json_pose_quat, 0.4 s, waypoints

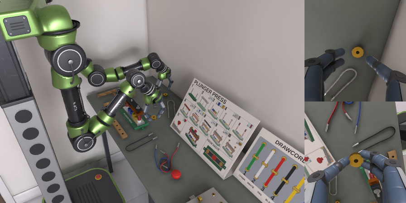R 417 -239 936, 1 -1 -100, -95 31 -1, 20, tips 0 -19 144, 12 18 147, -12 18 146. L 681 85 832, 0 0 -100, 100 3 0, 42, tips 0 30 146, 12 -29 147, -12 -29 147. Base. Camera -43 -1072 1679, 39 72 -57, 87 -50 -4
{"right": {"position": [0.417, -0.239, 0.936], "rotation": [0.001, -0.588, 0.809, -0.008], "gripper": 0.020, "thumb": [0.000, -0.019, 0.144], "index": [0.012, 0.018, 0.147], "middle": [-0.012, 0.018, 0.146]}, "left": {"position": [0.681, 0.085, 0.832], "rotation": [0.000, -0.697, -0.717, 0.000], "gripper": 0.042, "thumb": [0.000, 0.030, 0.146], "index": [0.012, -0.029, 0.147], "middle": [-0.012, -0.029, 0.147]}, "base": [0.000, 0.000, 0.000]}

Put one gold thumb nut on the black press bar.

{"right": {"position": [0.409, -0.127, 0.968], "rotation": [0.002, -0.679, 0.734, 0.001], "gripper": 0.005, "thumb": [0.000, -0.012, 0.142], "index": [0.012, 0.010, 0.144], "middle": [-0.012, 0.012, 0.144]}, "left": {"thumb": [0.000, 0.030, 0.145]}}
